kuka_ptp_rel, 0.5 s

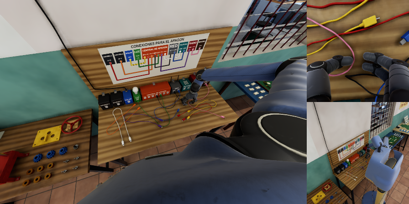R joints 67 72 -102 100 -58 -13 39, 574 -575 8, 0 1 -100, 24 97 1, 24, tips 0 -24 159, 15 23 160, -15 22 160. Torso joints 878. Base. Head -20 54. Camera 124 -35 884, 55 -20 -81, -34 -94 0

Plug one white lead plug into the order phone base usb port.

PTP_REL {A1 3.61, A2 0.04, A3 -0.79, A4 7.61, A5 -3.67, A6 -2.38, A7 -7.18}
GRIP(24.2)
SET_torso({t1 -1.0})
